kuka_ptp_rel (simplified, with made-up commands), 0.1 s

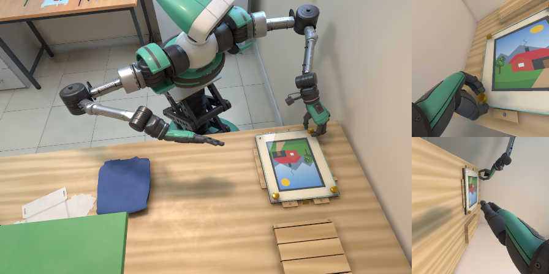R joints 109 103 -79 133 -75 41 110, 497 -293 190, 76 -12 -64, 17 99 1, 30, tips 55 104 74, 27 144 97, 5 153 102, -18 145 97, -40 123 85. L joints 118 60 -108 111 61 -61 62, 590 215 38, -1 1 -100, -100 -1 1, 27, tips 16 -26 124, 24 -67 125, 6 -68 125, -10 -41 60, -22 -40 53. Torso joints 134. Base. Camera 877 -461 922, -49 28 -82, 58 82 -6

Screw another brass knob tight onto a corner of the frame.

R: PTP_REL {A1 -0.23, A2 0.02, A3 -0.30, A4 0.05, A5 -0.20, A6 -0.30, A7 -0.08}
R: GRIP(30.0)
L: PTP_REL {A1 -0.55, A2 -4.15, A3 0.08, A4 -2.13, A5 0.09, A6 -7.84, A7 12.02}
L: GRIP(28.3)
L: SET_ring({ring_x 0.1, ring_y -0.2, ring_z 1.6})
L: SET_little({little_x 0.4, little_y 0.5, little_z 1.7})
SET_torso({t1 1.7})
